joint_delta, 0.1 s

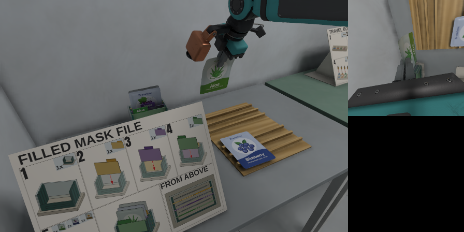R joints -22 -7 100 -4 58 -83, 654 229 272, 47 13 -87, -84 -25 -49, 2. Camera -15 463 527, 82 -8 -56, -13 -99 -5

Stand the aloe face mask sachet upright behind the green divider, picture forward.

R418524470442497611503
